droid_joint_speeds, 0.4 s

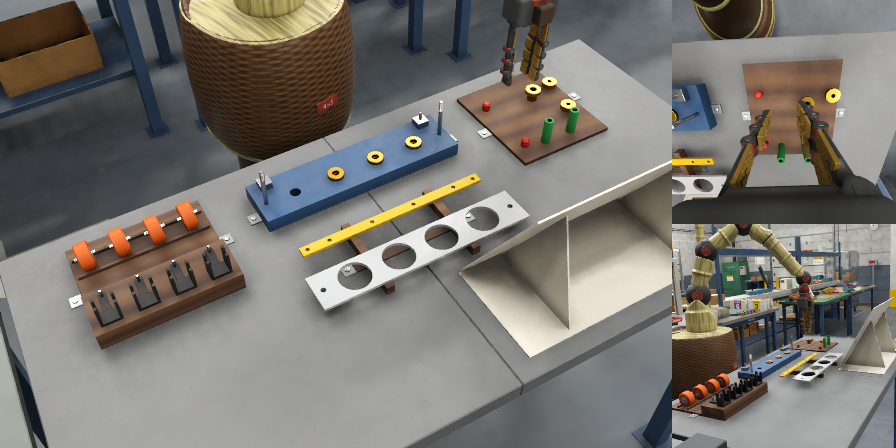R joints -23 16 31 92 -1 41 37, 543 213 97, -1 -1 -100, 24 97 -2, 41. Torso joints 252. Camera 1237 -832 992, -53 43 -73, 67 74 -5

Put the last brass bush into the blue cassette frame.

[-0.13, 0.19, 0.00, -0.17, 0.00, -0.02, 0.12, 0.69, 0.000]
